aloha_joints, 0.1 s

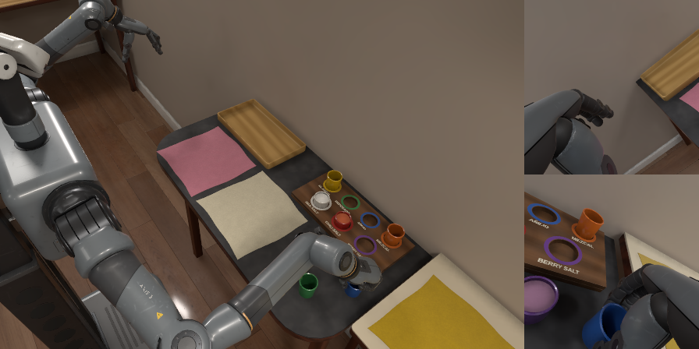R joints 8 71 -10 96 47 -61 42, 581 -532 47, 1 0 -100, 91 -41 0, 39, tips 17 18 123, 26 72 125, 6 73 125, -13 40 62. L joints -7 73 38 131 78 -93 28, 446 410 272, 0 0 -100, -100 0 0, 96, tips 17 13 122, 29 -106 123, 6 -107 125, -18 -107 121. Torso joints 597. Base. Camera 78 -755 965, 42 53 -74, 82 -58 4
[-0.114, 1.268, 0.670, 2.284, 1.355, -1.623, 0.482, 1.00, 0.017, 0.013, 0.122, 0.029, -0.106, 0.123, 0.006, -0.107, 0.125, -0.018, -0.107, 0.121, 0.139, 1.232, -0.177, 1.683, 0.821, -1.057, 0.738, 0.40, 0.017, 0.018, 0.123, 0.026, 0.072, 0.125, 0.006, 0.073, 0.125, -0.013, 0.040, 0.062, 0.597, 0.000, 0.000, 0.000]

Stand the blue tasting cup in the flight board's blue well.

[-0.114, 1.268, 0.669, 2.281, 1.354, -1.622, 0.480, 1.00, 0.017, 0.013, 0.122, 0.029, -0.106, 0.123, 0.006, -0.107, 0.125, -0.018, -0.107, 0.121, 0.223, 1.238, -0.194, 1.681, 0.841, -1.124, 0.739, 0.25, 0.018, 0.033, 0.120, 0.025, 0.063, 0.123, 0.006, 0.064, 0.122, -0.013, 0.040, 0.059, 0.597, 0.000, 0.000, 0.000]
